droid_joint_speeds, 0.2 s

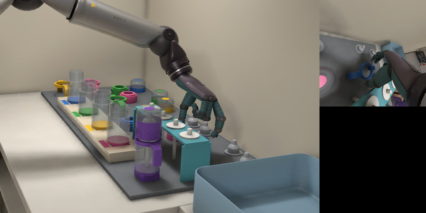R joints 16 57 5 53 -44 50 47, 724 -250 882, -17 -18 -97, 73 -68 0, 67, tips 15 7 125, 24 90 126, 6 89 125, -10 40 66, -21 39 59. Torso joints 599. Base. Camera 102 -1340 1315, 41 87 -29, 91 -41 4

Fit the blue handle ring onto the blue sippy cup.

[0.00, 0.00, 0.00, -0.01, 0.00, 0.00, -0.01, 0.27, 0.000, 0.000, 0.000, 0.000, 0.000, 0.000, 0.000, 0.000, 0.000, 0.000, 0.000, 0.000, 0.000, 0.000, 0.000, 0.000, 0.000, 0.000, 0.00]
